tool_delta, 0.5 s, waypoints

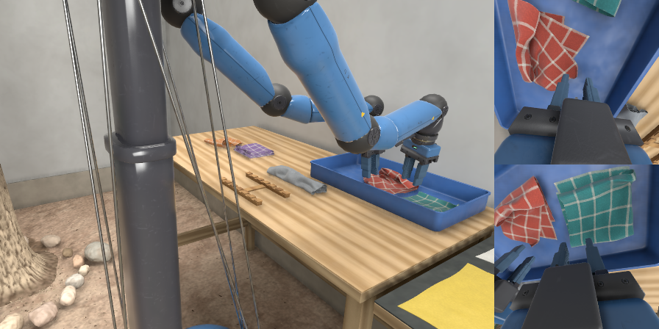R 505 387 1024, -2 99 16, 41 15 -90, 34. L 423 416 1150, 11 99 2, -82 10 -57, 29. Base. Camera 478, 0 32 95, 100 -1 0

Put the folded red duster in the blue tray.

L498502542498497500500 B500500500
